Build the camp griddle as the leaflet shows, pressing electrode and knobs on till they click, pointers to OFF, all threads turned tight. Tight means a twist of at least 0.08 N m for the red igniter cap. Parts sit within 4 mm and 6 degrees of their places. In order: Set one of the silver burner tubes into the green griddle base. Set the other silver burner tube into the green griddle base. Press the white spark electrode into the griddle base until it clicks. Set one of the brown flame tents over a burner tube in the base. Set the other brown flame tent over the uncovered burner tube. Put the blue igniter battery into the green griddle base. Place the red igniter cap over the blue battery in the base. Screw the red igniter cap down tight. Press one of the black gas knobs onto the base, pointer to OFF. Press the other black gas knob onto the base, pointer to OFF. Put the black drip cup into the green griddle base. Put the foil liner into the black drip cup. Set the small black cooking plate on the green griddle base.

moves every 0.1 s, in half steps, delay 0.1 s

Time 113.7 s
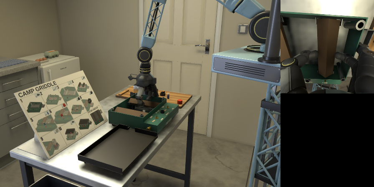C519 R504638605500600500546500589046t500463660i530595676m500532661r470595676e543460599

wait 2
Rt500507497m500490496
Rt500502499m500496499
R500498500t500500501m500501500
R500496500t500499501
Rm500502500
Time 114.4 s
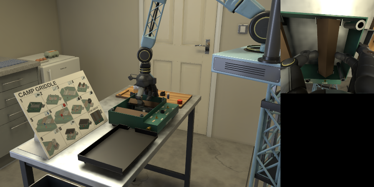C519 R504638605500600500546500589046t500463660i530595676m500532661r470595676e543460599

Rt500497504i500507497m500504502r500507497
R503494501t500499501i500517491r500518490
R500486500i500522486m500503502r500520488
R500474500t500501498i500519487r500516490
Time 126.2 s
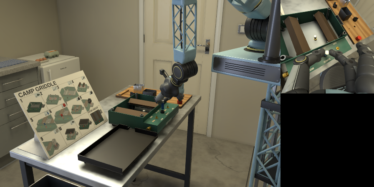C519 R527622571474573563583484553009t500482675i530598675m500514677r470595677e546456512

hold
R501500502498500504500
R502502503495500508500
R502504503493500509500
R501506502
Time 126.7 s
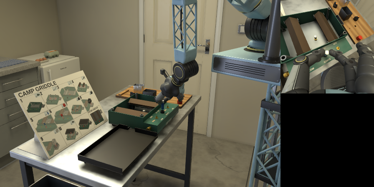C519 R527622571472574561584487553009t500482675i530598675m500514677r470595677e545456513

R501508502499500503500
R502510499
R502510499
R500510500e497512490
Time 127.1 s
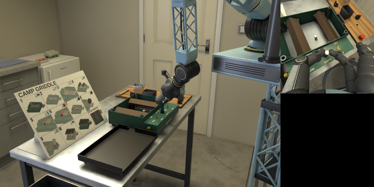C519 R527624571470574560584490554009t500482675i530598675m500514677r470595677e544458514

R500512500
R500512500
R500510500
R501510502
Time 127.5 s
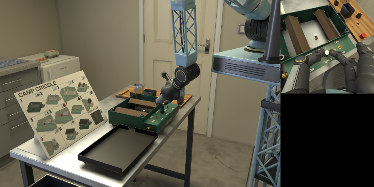C519 R527626571470574560584490554009t500482675i530598675m500514677r470595677e542461512

R500510500
R500512500
R500512500
R501510502
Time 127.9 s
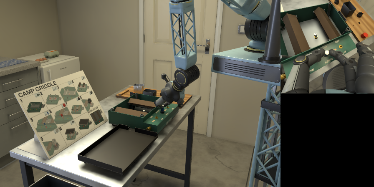C519 R527629571470574560584490554009t500482675i530598675m500514677r470595677e541463512

R500510500
R502510499
R502510499
R500510500
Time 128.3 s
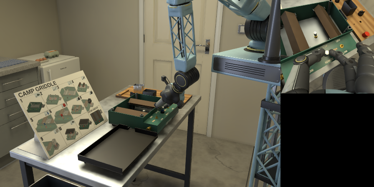C519 R527631571470574560584490554009t500482675i530598675m500514677r470595677e539466512

R501508502
R501504502
hold
R500500500
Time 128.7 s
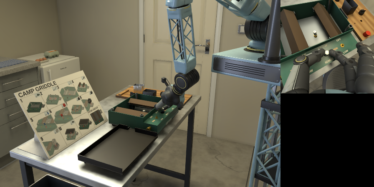C519 R527633571470574560584490554009t500482675i530598675m500514677r470595677e538468512

hold
Rt500504499m500495499
R500498500t500499500m500499500
Rm500501500
Rt500499500
Rt500499500m500501500
